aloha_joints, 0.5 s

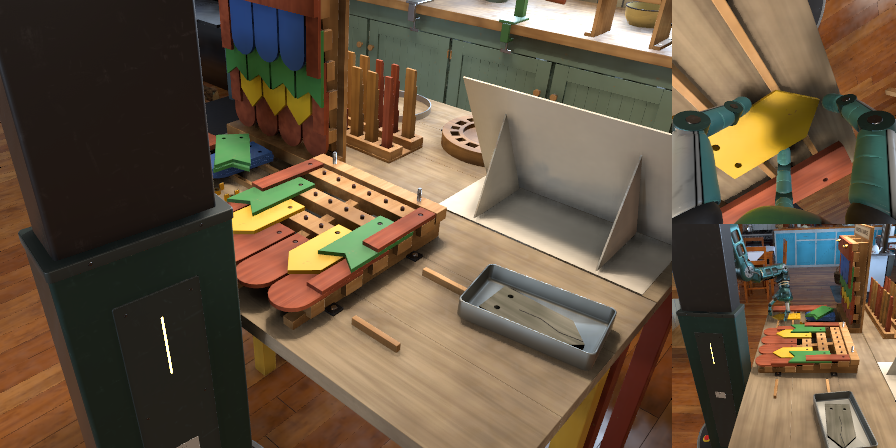R joints 31 9 78 -31 -106 -75, 315 -178 29, -2 17 -99, 79 60 9, 89, tips 0 -52 152, 50 29 153, -42 24 154. Torso joints 830. Base. Camera -787 204 633, 66 -53 -53, -62 -79 1
[0.533, 0.149, 1.365, -0.535, -1.850, -1.307, 0.60, 0.000, -0.052, 0.152, 0.050, 0.029, 0.153, -0.042, 0.024, 0.154, 0.830, 0.000, 0.000, 0.000]

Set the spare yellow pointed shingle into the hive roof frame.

[0.532, 0.138, 1.488, -0.555, -1.948, -1.369, 0.50, 0.000, -0.033, 0.149, 0.051, 0.029, 0.153, -0.023, 0.014, 0.150, 0.830, 0.000, 0.000, 0.000]
